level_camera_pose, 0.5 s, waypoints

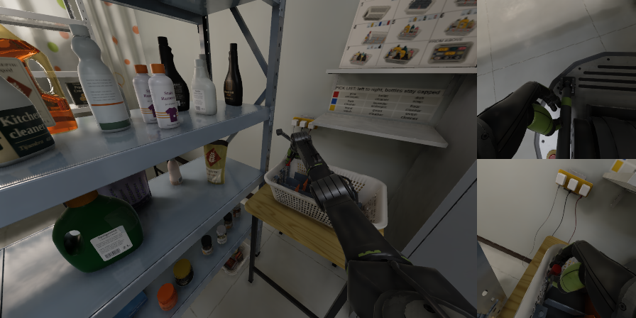R 274 423 762, -19 95 23, 63 -6 77, 12, tips 15 33 125, 24 59 125, 7 61 125, -10 43 56, -22 42 51. L -179 967 -141, 57 82 -4, 73 -52 -44, 17, tips 15 -30 124, 23 -62 125, 6 -63 125, -10 -41 66, -21 -39 60. Base. Head -29 29. Camera 1287, 0 48 88, 100 0 0
R569606440481595523563494577012t500500500i500500500m500500500r500500500l500500500 L455742215557582496573448456017t500500500i500500500m500500500r500500500l500500500 B500500500 E500500

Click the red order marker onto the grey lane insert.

R570606441481595523563494577000t502523492i498491497m498488495 L455742215556582496573448456017i500499500
